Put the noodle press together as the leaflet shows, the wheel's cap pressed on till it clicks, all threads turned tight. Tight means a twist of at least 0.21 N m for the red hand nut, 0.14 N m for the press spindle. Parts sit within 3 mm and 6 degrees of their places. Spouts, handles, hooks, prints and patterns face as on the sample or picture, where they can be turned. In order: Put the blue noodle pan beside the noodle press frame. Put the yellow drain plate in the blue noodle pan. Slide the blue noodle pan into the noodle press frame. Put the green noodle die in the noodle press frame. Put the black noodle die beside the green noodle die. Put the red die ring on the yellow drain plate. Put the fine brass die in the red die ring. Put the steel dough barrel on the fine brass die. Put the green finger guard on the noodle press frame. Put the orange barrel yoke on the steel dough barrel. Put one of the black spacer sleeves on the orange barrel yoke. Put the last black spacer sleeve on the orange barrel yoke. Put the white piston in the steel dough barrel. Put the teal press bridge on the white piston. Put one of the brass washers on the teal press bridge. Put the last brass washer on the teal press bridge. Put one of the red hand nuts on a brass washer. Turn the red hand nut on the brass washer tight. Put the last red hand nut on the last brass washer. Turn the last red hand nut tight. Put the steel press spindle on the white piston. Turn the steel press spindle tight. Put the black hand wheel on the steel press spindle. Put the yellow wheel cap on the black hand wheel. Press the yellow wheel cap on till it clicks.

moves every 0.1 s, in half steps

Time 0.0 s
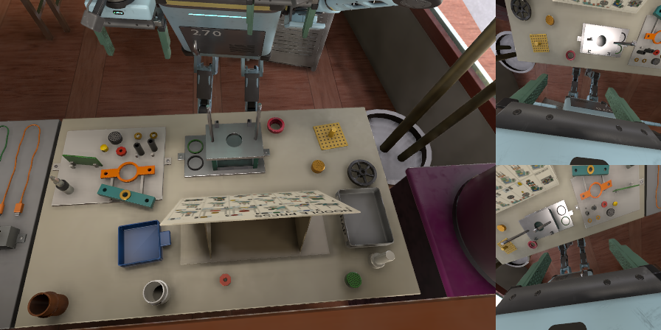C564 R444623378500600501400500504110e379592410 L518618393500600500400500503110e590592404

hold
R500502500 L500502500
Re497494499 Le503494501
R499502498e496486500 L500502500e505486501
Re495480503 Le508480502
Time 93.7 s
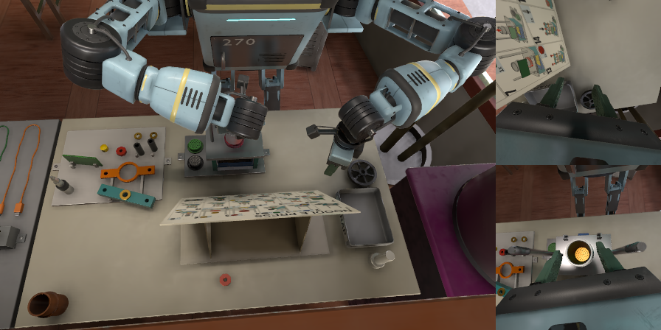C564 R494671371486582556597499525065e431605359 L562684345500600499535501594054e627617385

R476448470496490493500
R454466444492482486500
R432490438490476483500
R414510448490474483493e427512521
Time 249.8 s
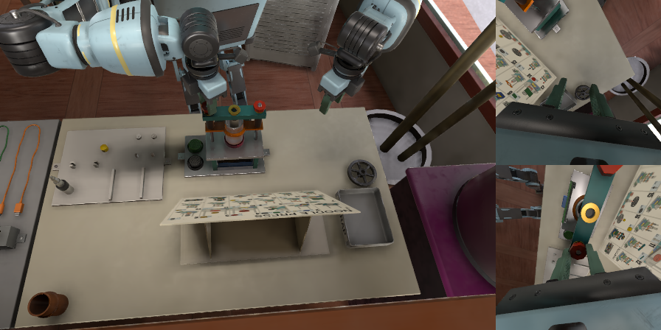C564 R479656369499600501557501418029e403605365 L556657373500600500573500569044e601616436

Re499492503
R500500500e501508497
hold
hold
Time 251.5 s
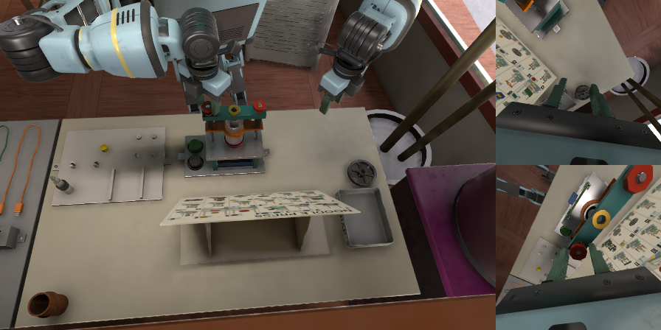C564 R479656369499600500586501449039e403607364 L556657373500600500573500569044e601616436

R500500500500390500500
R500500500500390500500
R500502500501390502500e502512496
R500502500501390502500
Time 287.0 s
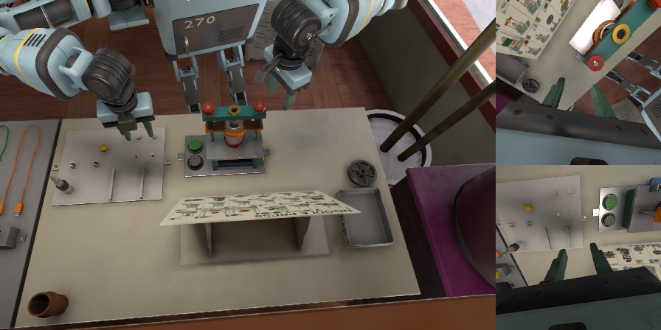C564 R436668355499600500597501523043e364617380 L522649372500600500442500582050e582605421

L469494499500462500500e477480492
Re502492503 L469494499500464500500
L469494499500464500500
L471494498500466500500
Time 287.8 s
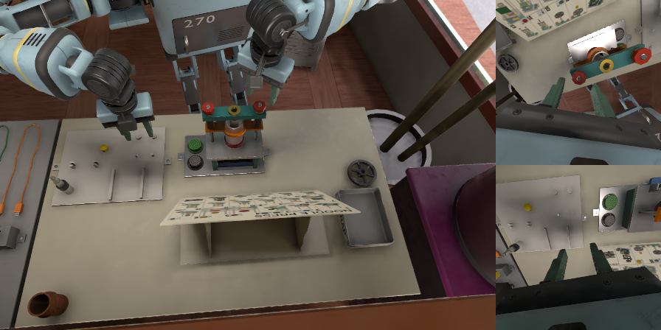C564 R436668355499600501597501522043e364616380 L511648371500600500412500548050e573600417

L498508501
L500506500
hold
hold
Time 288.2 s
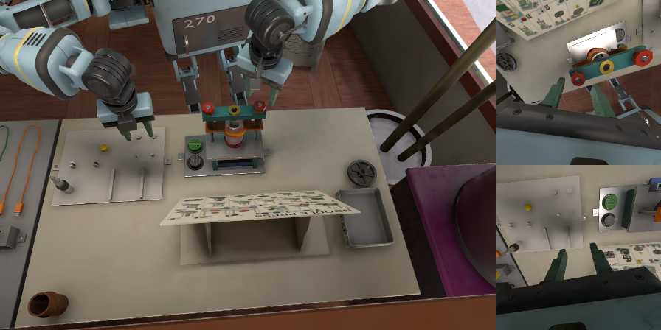C564 R436668355499600501597501522043e364616380 L511649371500600500412500547050e574601417

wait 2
L500508500
L500520500
L502530499
L501534497500498500500
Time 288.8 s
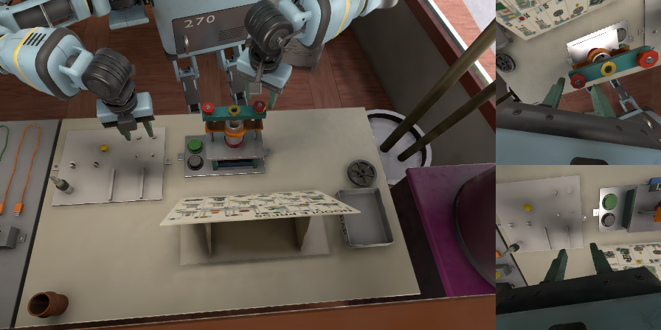C564 R436668355499600501597501522043e364616380 L511653371500600500412500547050e574603417

L499530498
L500522500
L500510500
hold
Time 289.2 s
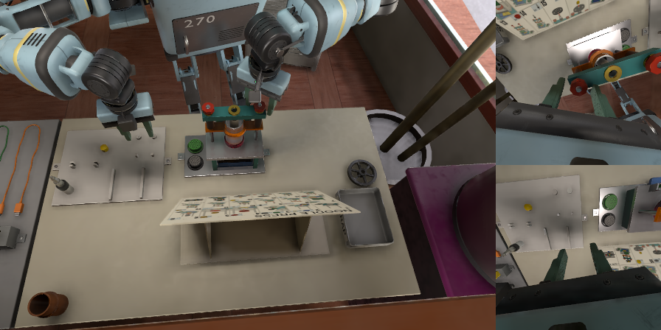C564 R436668355499600501597501522043e364616380 L511658371500600500411500546050e575605416

hold
L498500501500500500460
L498500501500500500460
L500500500500500500460
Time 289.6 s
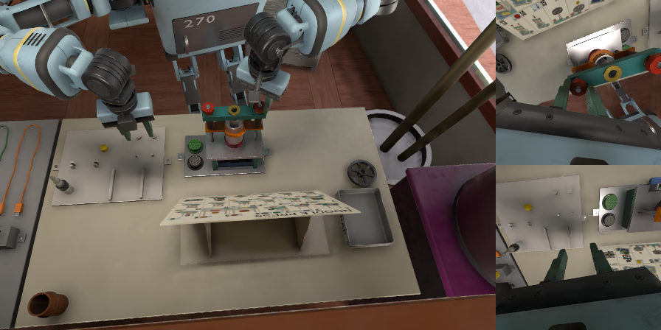C564 R436668355499600501597501522043e364616380 L511658371500600500411500546029e574605416

L500500500500500500471
hold
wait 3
L500500500500522500500
L500500500500544500500
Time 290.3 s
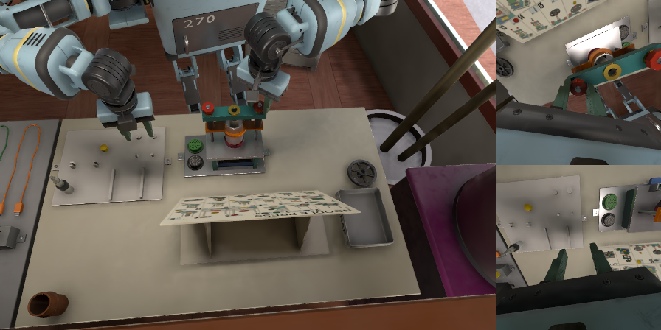C564 R436668355499600501597501522043e364616380 L511658371500600500416500554029e574606416

L500500500500552500500e502504499
L500500500500552500500
L500500500500488500500
hold
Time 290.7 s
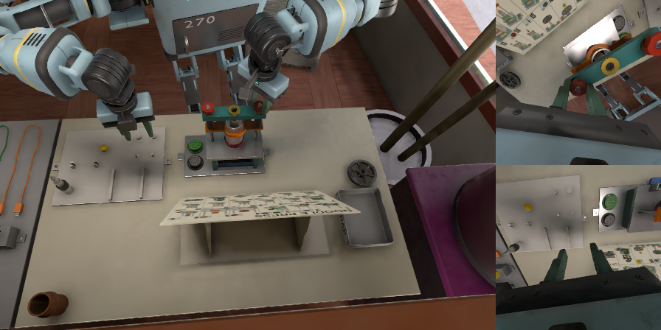C564 R436668355499600501597501522043e364616380 L511658371500600500422500563029e575607416

hold
hold
hold
L500500500500530500500
L500500500500558500500
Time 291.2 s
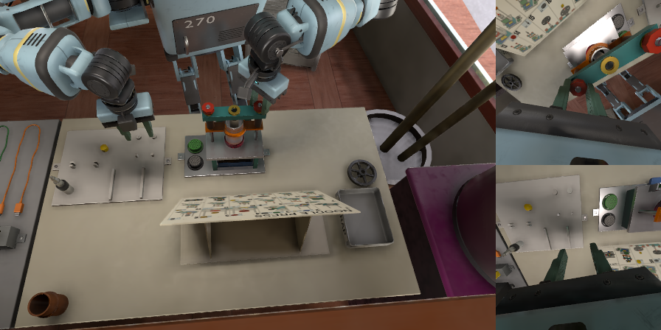C564 R436668355499600501597501522043e364616380 L511658371500600500431500572030e575607416

L501500502500546500500
L502500499500520500500
hold
L500500500
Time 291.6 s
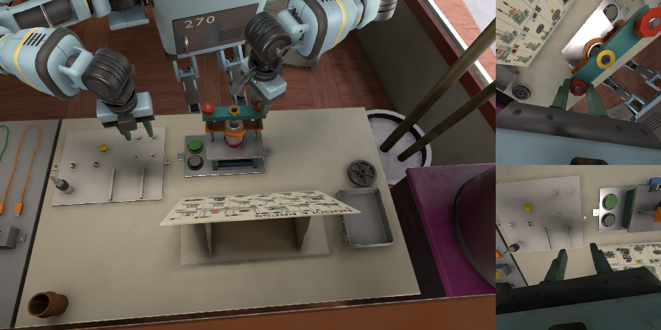C564 R435668355499600501597501522043e364616380 L511658371500600500441500581030e575608415

L500500500500502500513
hold
hold
hold
hold
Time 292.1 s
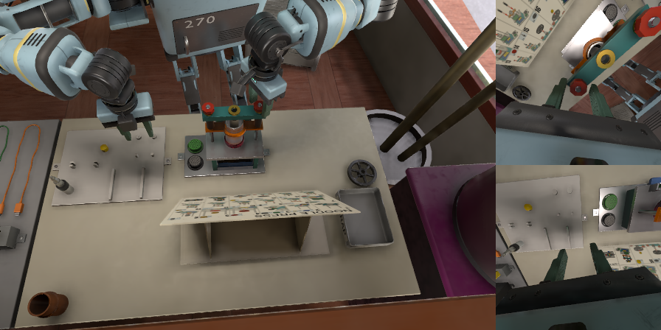C564 R436668355499600501597501522043e364616380 L511658371500600500442500582043e575608415

hold
R492502498500496500500 L500492500
R481506495500492500500 L500482500
R461512488500484500500 L500468500
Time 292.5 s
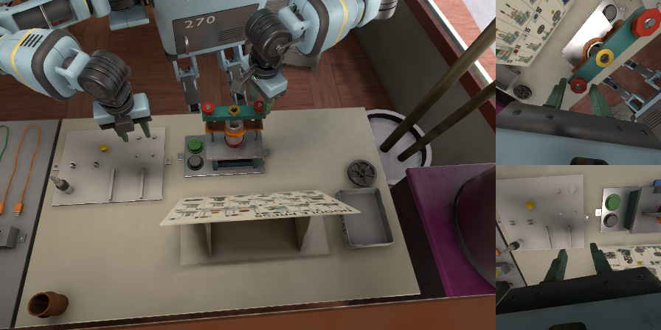C564 R433669354499600501596501527043e362617381 L511655371500600500442500582043e575608415

R442516483500476500500 L504458500
R428518479500472500500 L529462495500496500500e512480514
R422522478500468500500 L561480490500492500500e531488521
R421524476500466500500 L580510486500492500500e548508528
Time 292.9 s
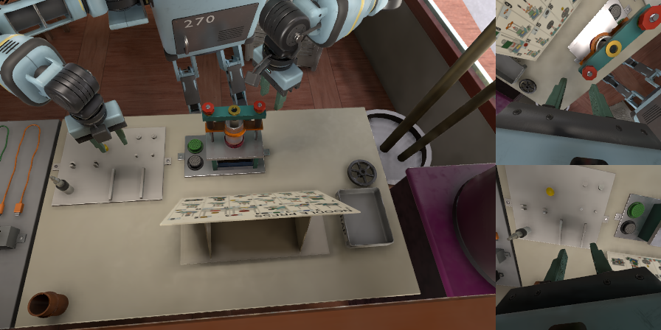C564 R417673349500600501588500548043e354621389 L520649370500600500439500579043e578604418

R420524477500468500504 L585538483500492500500e551524524
R418524478498468501500 L581556481500492500500
R417522476498466501500 L574564480499494498500
R419522475500466500500 L571568482499494498500
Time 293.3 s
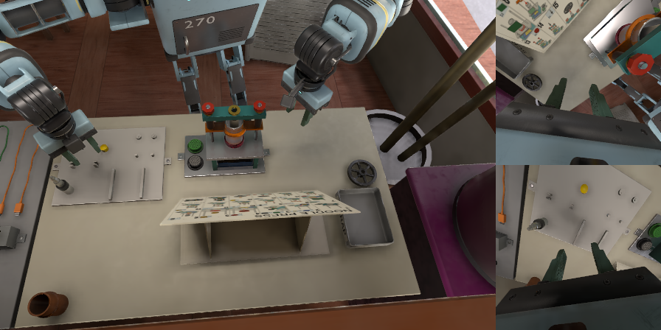C564 R399678344500600501573500568047e346626398 L537661365500600499435501576043e588611423

R420524477501466502500 L569572483500492500500
R420522477501466502500 L569572483500492500500e526534517
R420522477500466500503 L568568482500494500500
R425522479498470501500 L566562483500494500500
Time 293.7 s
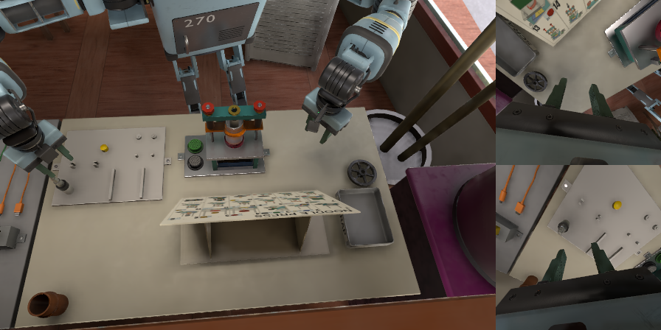C564 R381683339500600501554499584050e343627404 L552677362500600500431500573043e594619427

R436520482498474501500 L559556487500494500500
R457514486500482500500 L542536489500496500500
R475514493500490500500 L526522492499496498500
R489512497500494500500 L511510496
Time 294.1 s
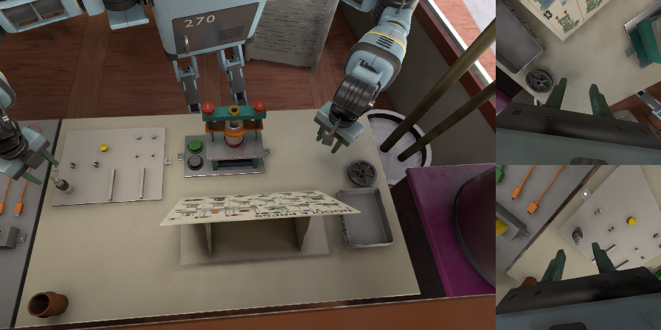C564 R373687336500600501543499590050e342628406 L561684359500600500429501570043e596624429

R495510499 L503502501500500500500
hold
R500502500 L500500500
hold
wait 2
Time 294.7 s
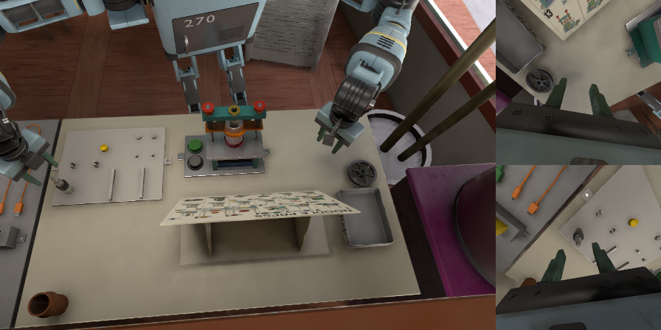C564 R372688336500600501543499590050e342628406 L561684360500600500429500570043e596625429

R500510500
R500522500
R500532500
R500536500498500501500
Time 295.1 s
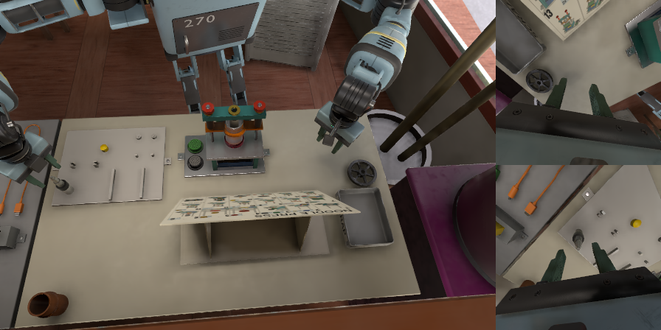C564 R372692336500600501543499590050e342629406 L561684360500600500429500570043e596625429

R500536500
R500536500
R500536500
R500534500
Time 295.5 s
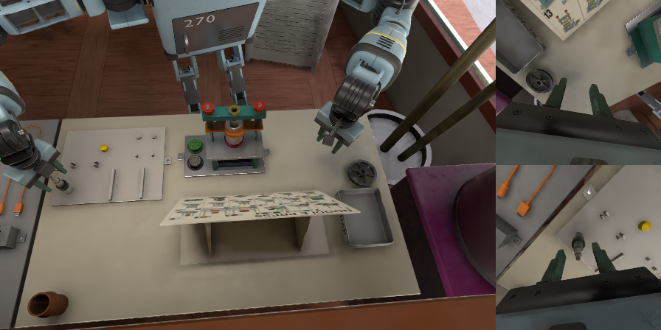C564 R372700336499600501543500590050e343630405 L561684360500600500429500570043e596625429

R500534500
R500534500
R500530500
R502524499
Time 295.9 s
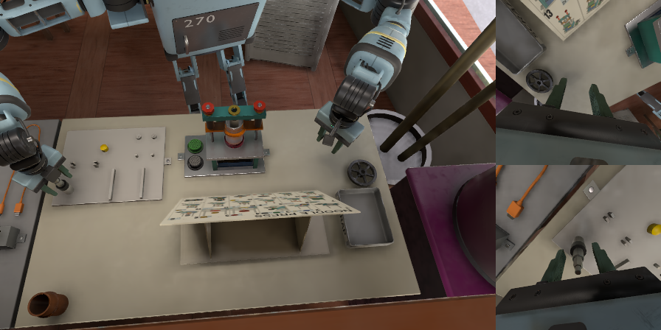C564 R372707336499600501543500590050e343631404 L561684360500600500429500570043e596625429

R500514500
hold
hold
R500498500500500500460
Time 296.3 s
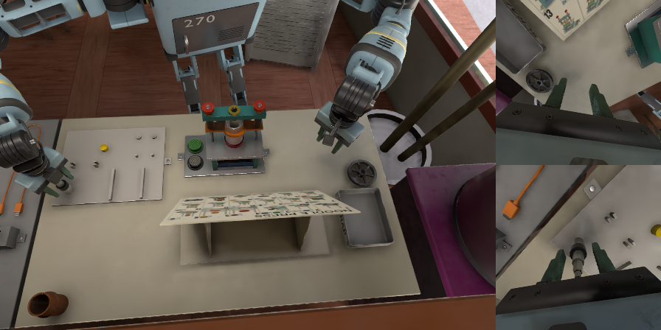C564 R372709336499600501543500590050e344631403 L561684360500600500429500570043e596625429

R500500500500500500460
R500500500500500500460
hold
hold
hold
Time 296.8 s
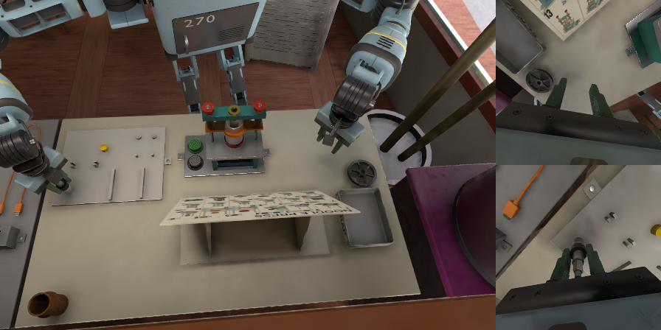C564 R372709336499600501543500590029e344631403 L561684360500600500429500570043e596625429

R500492500
R500480500
R502460499
R507444500500498500500
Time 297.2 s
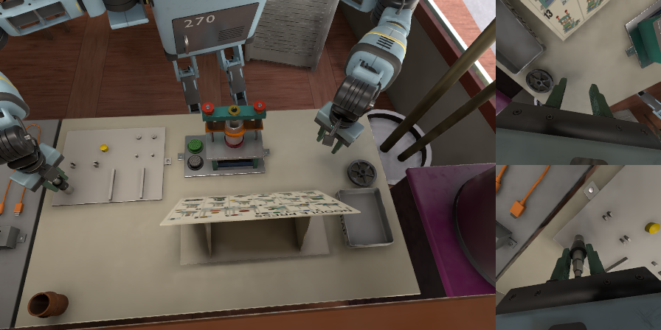C564 R372703336499600500543500590029e343630404 L561684359500600500429500570043e596625429

R532438507500490500500
R561438513500482500500
R582444517500478500500
R592448519500476500500e513486471
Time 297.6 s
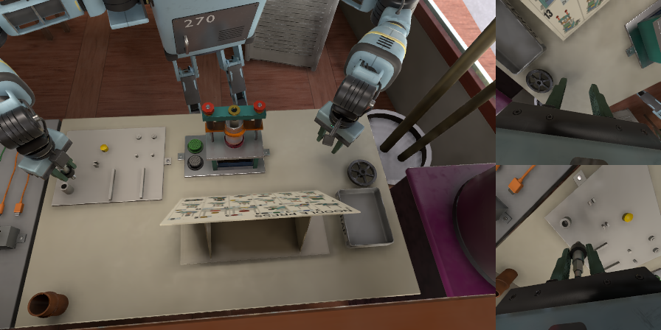C564 R386690339499600500530500595029e343629403 L561684360500600500429500570043e596625429

R596454518502476499500e518480464
R596456518502478499500
R597460520500478500500
R597458520500476500500
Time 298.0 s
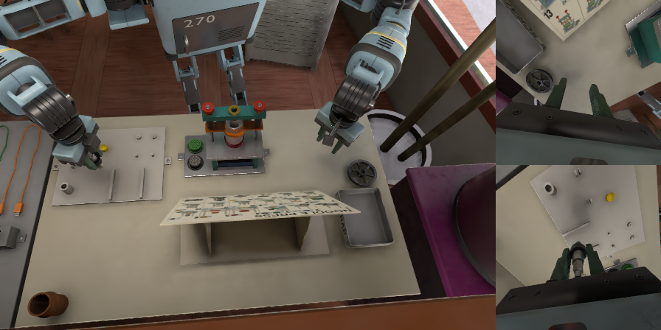C564 R408681344499600500513500599029e349625395 L561684359500600500429500570043e596625429

R597458520500476500500
R599460519500476500500e546470448
R598460517502478499500
R597458516502478499500
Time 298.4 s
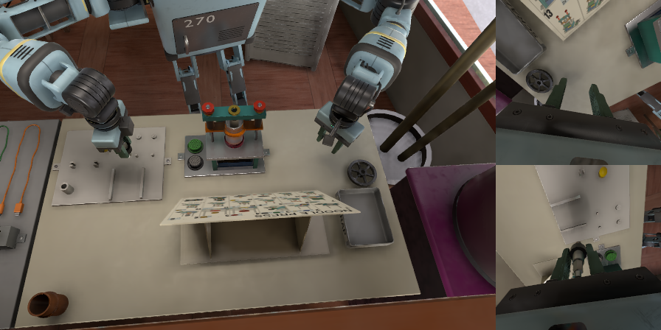C564 R429672348499600500495500600029e359619384 L561684360500600500429500570043e596625429

R598458513500476500500
R598458513500476500500e570468450
R597456516500478500500e575462459
R596456514499478498500e576466463
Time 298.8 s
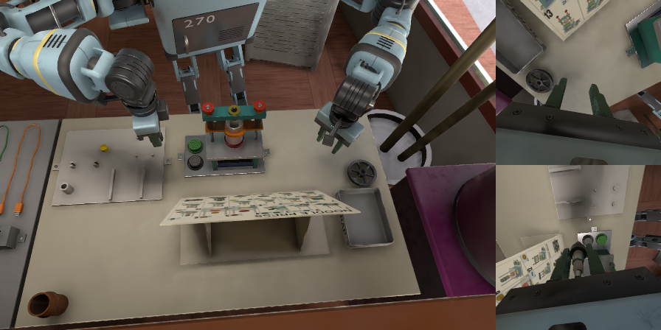C564 R450663351499600500477500597029e375612373 L561684359500600500429500570043e596625429

R596456514499476498500e580468467
R594456515500476500500
R594456519500478500500
R596456523499478498500
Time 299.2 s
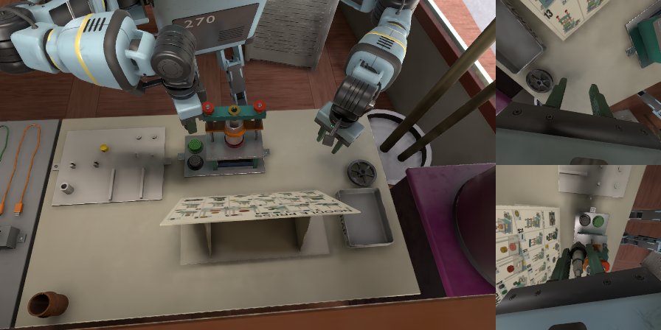C564 R472653355499600500460500592029e394605367 L561684359500600500429500570043e596625429

R592462532500476500500
R589468541500476500500e585474495
R580478551500478500500e576476500
R564490555500482500500e559482503
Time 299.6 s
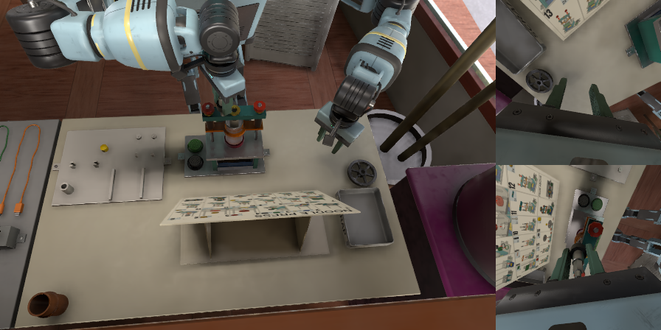C564 R490647364498600499445500584029e413600365 L561684359500600500429500570043e596625429

R542500545501486497500
R521508529501492497500
R508510514
R503510505500498500500
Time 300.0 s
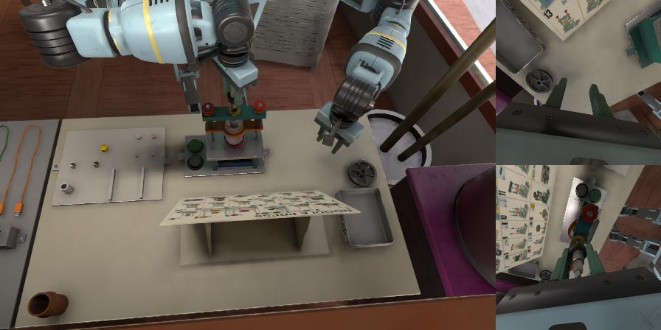C564 R495649370500600500441500581029e418599365 L561684359500600500429500570043e596625429

hold
hold
R500500500
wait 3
R500502500500502500500
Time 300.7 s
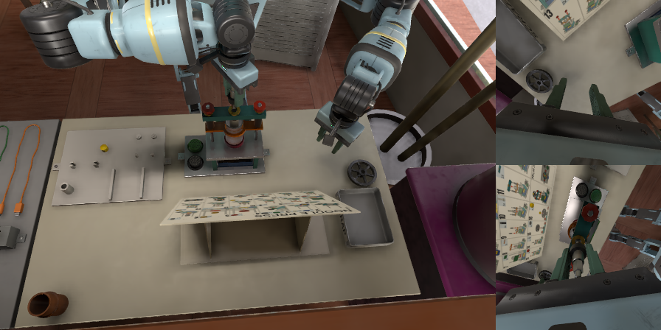C564 R495649370500600500440500580029e419600365 L561684359500600500429500570043e596625429

R500506500500504500500
R500508500
R500510500
R500510500
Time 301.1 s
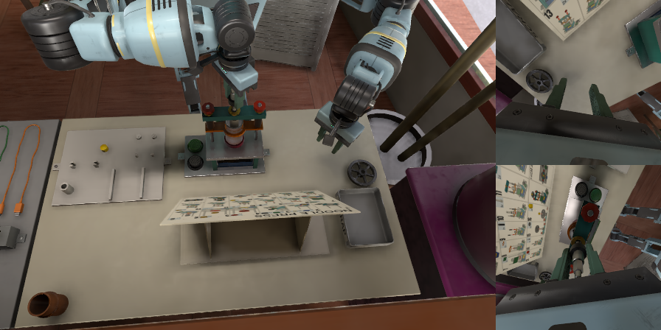C564 R495651370500600500442500581029e419601365 L561684360500600500429500570043e596625429

R500510500
R500510500
R500510500
R500510500
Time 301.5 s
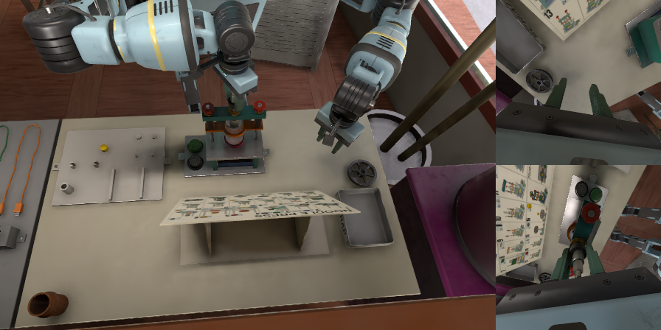C564 R495654370499600500442500581029e419602365 L561684360500600500429500570043e596625429

R500510500
R500510500
R500506500
R500498500
hold
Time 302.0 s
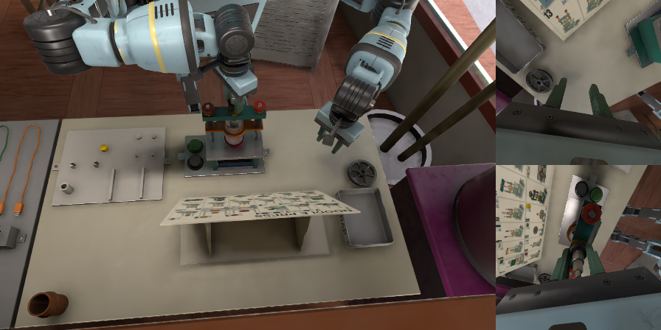C564 R495655370499600500442500581029e419603364 L561684360500600500429500570043e596625429

hold
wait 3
R501500502500542500500
R501500502500584500500
R500500500500596500500
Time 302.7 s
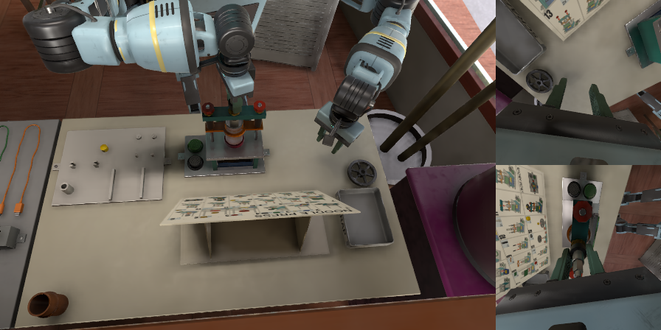C564 R495655370499600500470500595029e419601365 L561684359500600500429500570043e596625429

R500500500500596500500e500480507
R500500500500598500500
R500500500500598500500
R500500500499598498500e499476510
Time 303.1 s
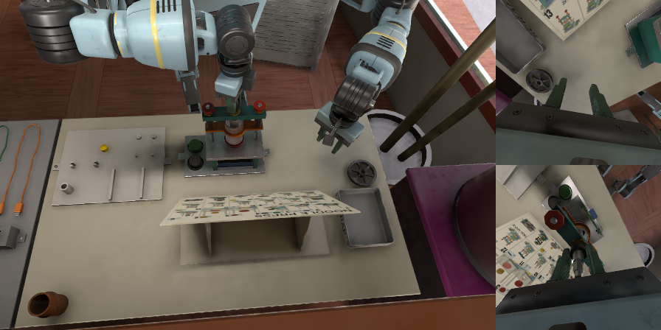C564 R495655370499600500542501591029e419597366 L561684359500600500429500570043e596625429

R500500500499598498500
R500500500499598498500
R500500500500598500500e503474512
R500500500500598500500
